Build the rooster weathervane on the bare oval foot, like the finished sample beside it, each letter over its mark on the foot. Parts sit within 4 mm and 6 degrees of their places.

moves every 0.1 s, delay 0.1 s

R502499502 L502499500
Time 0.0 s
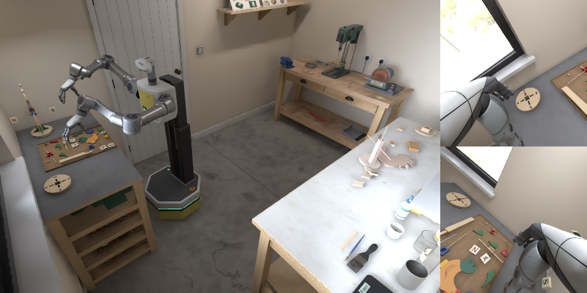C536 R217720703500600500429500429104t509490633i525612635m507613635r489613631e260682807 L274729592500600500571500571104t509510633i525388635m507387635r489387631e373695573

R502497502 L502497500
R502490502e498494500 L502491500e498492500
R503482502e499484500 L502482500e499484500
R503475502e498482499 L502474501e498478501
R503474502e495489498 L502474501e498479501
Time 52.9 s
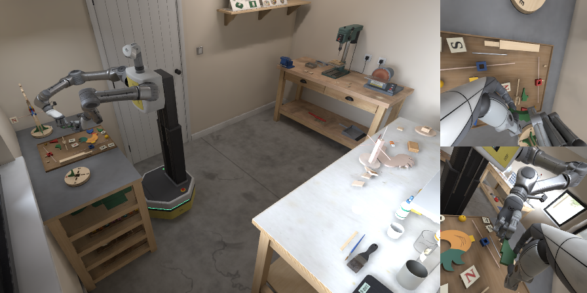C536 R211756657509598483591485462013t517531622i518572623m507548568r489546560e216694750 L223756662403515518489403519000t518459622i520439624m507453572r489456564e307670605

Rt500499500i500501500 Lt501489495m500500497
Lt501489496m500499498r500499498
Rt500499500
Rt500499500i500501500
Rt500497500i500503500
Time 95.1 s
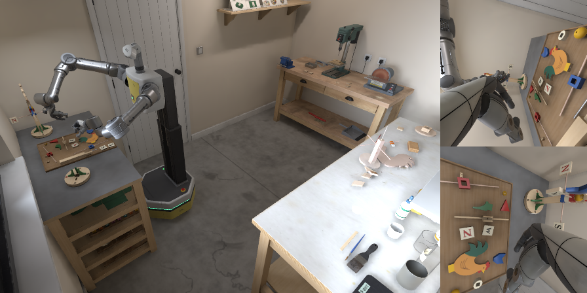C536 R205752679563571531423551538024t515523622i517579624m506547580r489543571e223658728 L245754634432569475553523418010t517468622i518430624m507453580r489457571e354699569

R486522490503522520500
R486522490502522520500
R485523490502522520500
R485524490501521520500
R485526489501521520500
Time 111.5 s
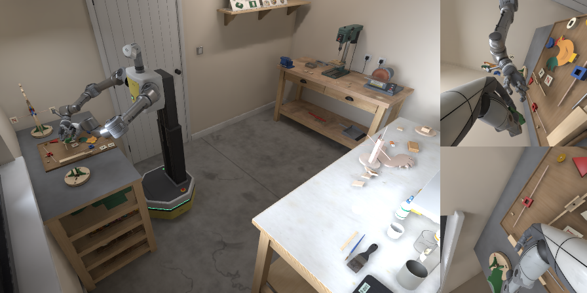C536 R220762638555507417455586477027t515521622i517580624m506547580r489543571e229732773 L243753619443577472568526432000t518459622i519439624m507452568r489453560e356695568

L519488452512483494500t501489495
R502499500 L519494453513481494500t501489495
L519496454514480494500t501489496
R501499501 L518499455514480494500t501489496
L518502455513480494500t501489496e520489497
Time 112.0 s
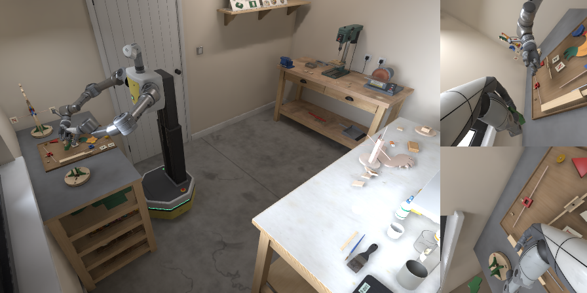C536 R220762638555507417455586477027t515521622i517580624m506547580r489543571e229732773 L252751597460588476588530463000t518459622i519439624m507452568r489453560e371688564

L518507456513480494500t501488495e517492498
L517513457514480494500t501488495e514496498
L515522461514481495500t501489496e509506498
L513533467512481495500t501489496
L511542474511483496500t501489496
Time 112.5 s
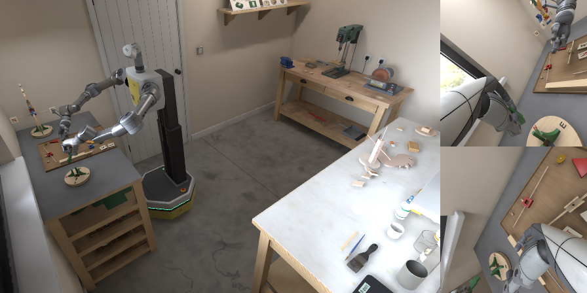C536 R220762638555507417455586477027t515521622i517580624m506547580r489543571e229732773 L261761576476596488597525503000t518459622i519439624m507452568r489453560e379689563

L508546481510485497500t501488495
L506544487507488497500t501488495
L503536494504492498500t501488495
L501524499t501489496
L501511501500499500500t501489496
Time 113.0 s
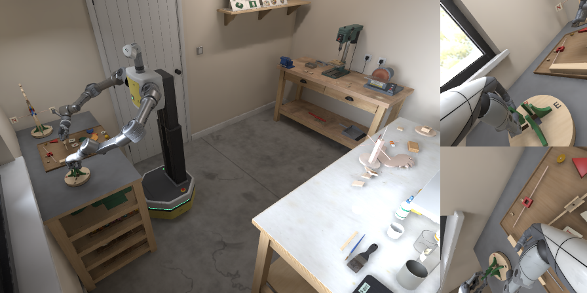C536 R220762638555507417455586477027t515521622i517580624m506547580r489543571e229732773 L264782570482598496595519523000t518459622i519439624m507452568r489453560e378703565

Lt501488496
Lt501488495
Lt501488495
Lt501489495
Lt501489495
R500499502 Lt501489496
L500498501t501489496
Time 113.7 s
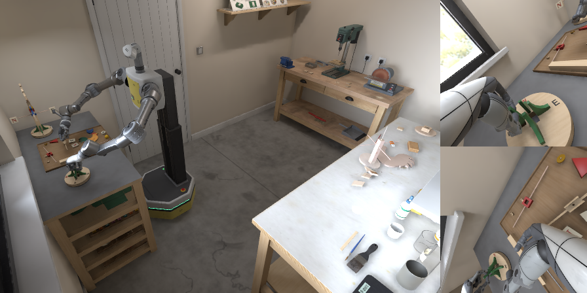C536 R220762638555507417455586477027t515521622i517580624m506547580r489543571e229732773 L264783570482598496595519524000t518459622i519439624m507452568r489453560e378704565

Lt501489496
Lt501488495
Lt501488495
L501500500t501488495
L501502499499498500500t501489496
L501504499499496500500t501489496
L500503500t501488495
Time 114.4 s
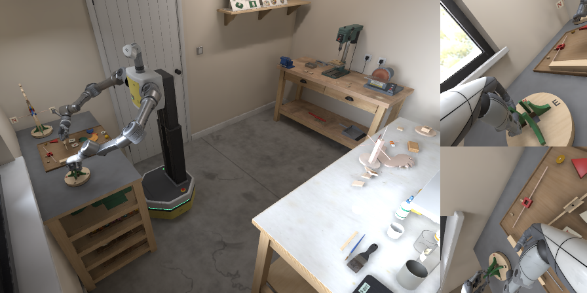C536 R220762638555507417455586477027t515521622i517580624m506547580r489543571e229732773 L263783569482598495595519526000t518459622i519439624m507452568r489453560e378706565

L501502500t501488495
L501502501t501488495e496499500
L501502501t501489495
L501501501t501489495
Lt501488496
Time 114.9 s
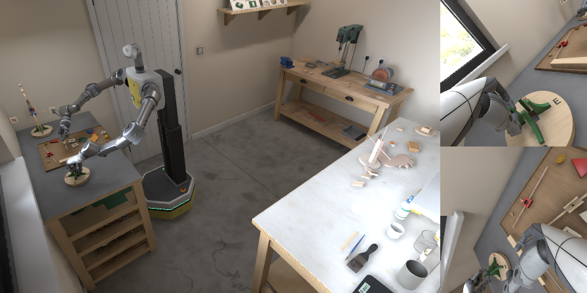C536 R220762638555507417455586477027t515521622i517580624m506547580r489543571e229732773 L263785569482598494594519527000t518459622i519439624m507452568r489453560e377706565

L502499501t501488496
L502499501t501488496
L502500501t501489495
L501501501t501489495
L499501500501500497500t501489495
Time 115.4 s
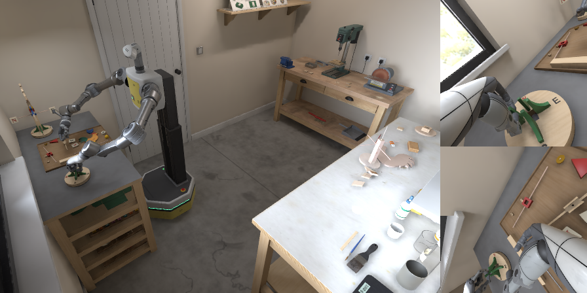C536 R220762638555507417455586477027t515521622i517580624m506547580r489543571e229732773 L264785569482598494594519527000t518459622i519439624m507452568r489453560e378706565

L497500500501500495500t501489495
L496499500501500493500t501489496
L497500500501500493500t501488496
L497500500501500494500t501488496
L498500500501500496500t501488495
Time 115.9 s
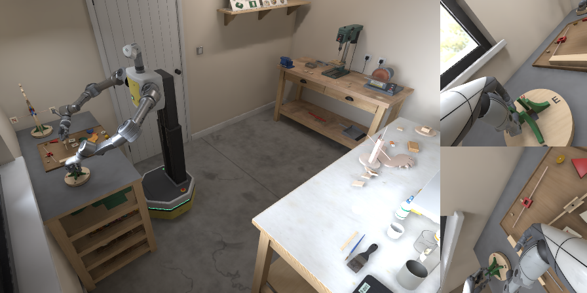C536 R220762638555507417455586477027t515521622i517580624m506547580r489543571e229732773 L262786569493600497596508527000t518459622i519439624m507452568r489453560e370699565

Lt501488495
Lt501488495
Lt500488495
Lt500488495
Lt500488495
L500502500501500499500t500488495
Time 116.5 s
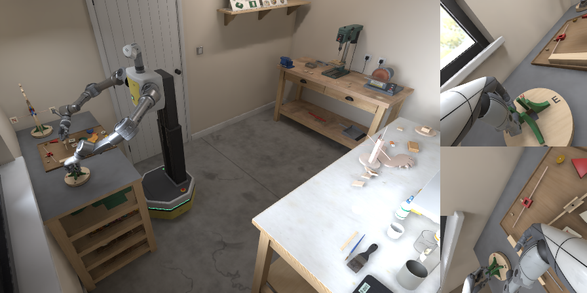C536 R220762638555507417455586477027t515521622i517580624m506547580r489543571e229732773 L262786569494600497596506527000t518459622i519439624m507452568r489453560e369698565

L500505500t500488495
L500506501501501499500t500488495
L500505501501501498500t500488495
L500504500t500488495
Lt500488495
